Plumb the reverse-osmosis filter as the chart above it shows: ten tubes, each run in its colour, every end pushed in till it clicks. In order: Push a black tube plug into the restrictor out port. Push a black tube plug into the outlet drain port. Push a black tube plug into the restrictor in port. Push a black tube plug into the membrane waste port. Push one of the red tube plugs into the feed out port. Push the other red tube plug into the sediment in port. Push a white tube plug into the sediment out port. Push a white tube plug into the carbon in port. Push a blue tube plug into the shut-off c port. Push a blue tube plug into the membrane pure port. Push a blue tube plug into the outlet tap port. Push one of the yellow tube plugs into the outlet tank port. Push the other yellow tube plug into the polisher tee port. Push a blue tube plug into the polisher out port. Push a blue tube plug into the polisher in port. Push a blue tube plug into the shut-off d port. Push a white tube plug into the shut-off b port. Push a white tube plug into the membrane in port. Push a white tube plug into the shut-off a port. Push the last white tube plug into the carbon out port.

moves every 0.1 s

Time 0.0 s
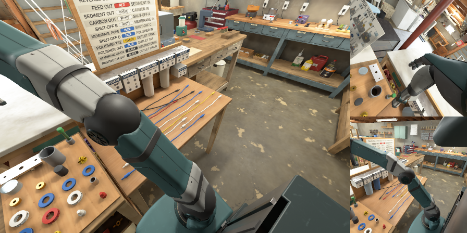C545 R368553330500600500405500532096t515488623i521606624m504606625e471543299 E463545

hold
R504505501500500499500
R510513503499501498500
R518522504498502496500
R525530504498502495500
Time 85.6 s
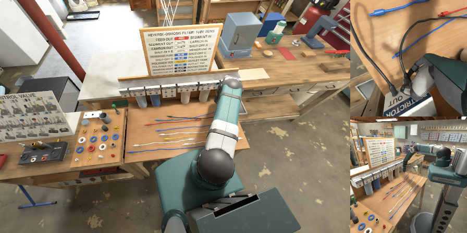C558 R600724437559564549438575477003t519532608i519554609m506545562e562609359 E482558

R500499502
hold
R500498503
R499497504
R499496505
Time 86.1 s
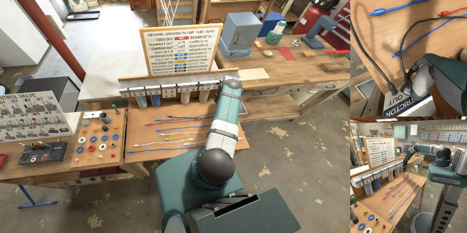C558 R600724437559564549438575477003t518532608i519554609m506545562e562609359 E482558

R500496506
R501495507
R501495508
R501494509
R501493511
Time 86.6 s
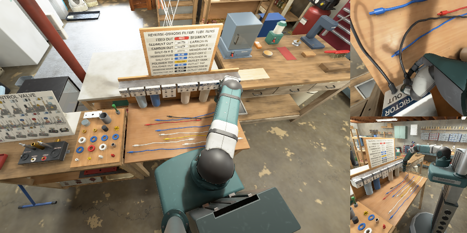C558 R600723439559565549438575476003t519532607i519555609m506545562e562611359 E482558

R502493511t501515489i505480486
hold
hold
hold
hold
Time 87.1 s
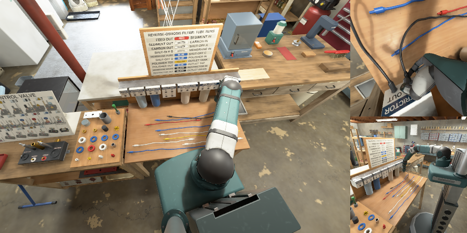C558 R600723439559565549438574476002t520534606i518556609m506545562e562611359 E482558

R501493510
R502492512
hold
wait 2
R502492511
R502493511
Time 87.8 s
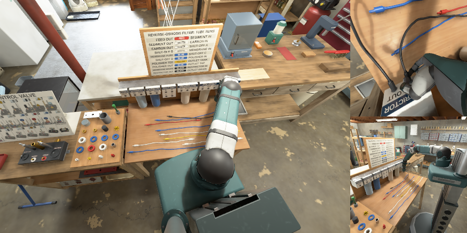C558 R600723440558565549438574476002t521535605i518557609m506545562e562612360 E482558

R502494511
R502495511
R501496510
R500496510501499500500
R499495508
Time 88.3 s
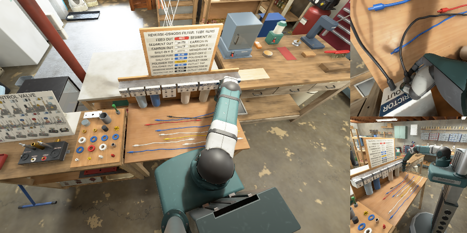C558 R600723441558564550438575476002t522534605i518556609m506545562e561613359 E482558

R499494506
R500493506
R501492506
R501493506
R501494507
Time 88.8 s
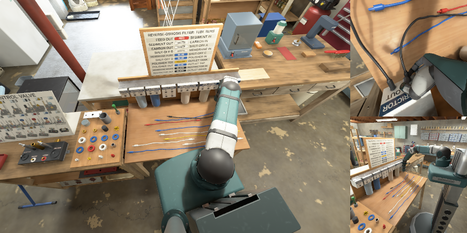C558 R600723441558565549438575476002t522534606i518556609m506545562e561613359 E482558

hold
hold
R502493508
R502493509
hold
hold
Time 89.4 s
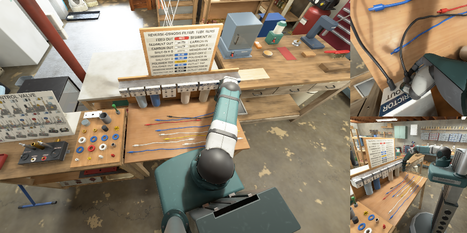C558 R600723441558565549438574476002t522535605i518556609m506545562e561614360 E482558

R502494507t499511496i504483490
R501495505t499504498i501493497
R501497502t500499500i500501500
R501498501501500500500t501496501i500503500
R501499499t501494501i500504499
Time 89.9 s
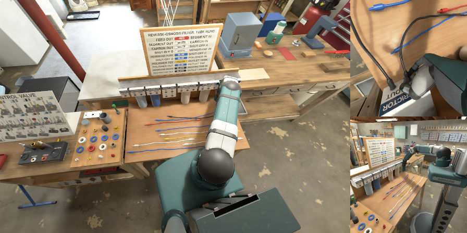C558 R600723441558564550438575476004t522533606i518559610m506545562e562612359 E482558

R499497496t497487501i498514498m500499505
R495492490t496492501i498514497m500498507
R490486483t496496500i499509498m500499508
R488482475500503501500i500501500m500500506
R489480469501507502500t498501499i500497500m500500505
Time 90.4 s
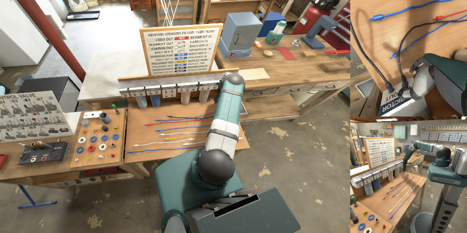C558 R597718434559564550438575478020t518523607i517572607m506544571e561600359 E482558

R491480467503514503500
R493481468505522505500i500499500
R492482467507528507500
R489482465507531509500
R479484465508532510500
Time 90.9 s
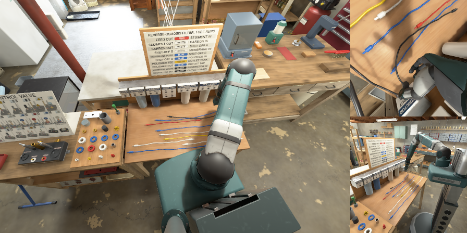C558 R593708416569566531428569512018t517524606i517570607m506543574e560579354 E482558

R468490469509532511500
R455500479510531513500
R448508490510530514500
R444513497510529516500
R443515499510529517500
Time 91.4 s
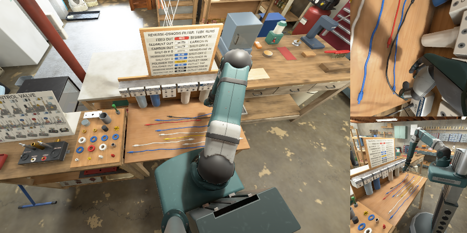C558 R570709406562578507435546561018t517524606i517570607m506543574e550572353 E482558

R443515499510529519500
R443515500510528520500
R443515499509527520500
R444515499508526522500
R445515498507526523500
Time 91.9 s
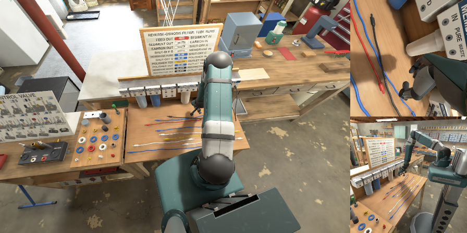C558 R541717405532595497464515592018t517524606i517570607m506543574e537577358 E482558

R445516498507526524500
R446516498506525524500
R448515498505523524500
R452514498504521523500
R458513497503518521500
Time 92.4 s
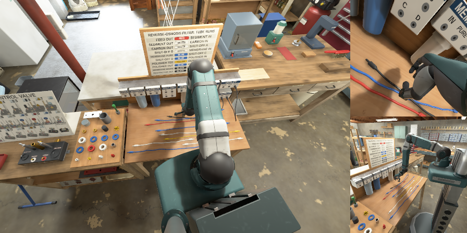C558 R514725404490599501503499600018t517524606i517570607m506543574e524586361 E482558

R465511497502515518500
R471509498501511515500
R476507499501506510500
R480506499500502506500
R487503499
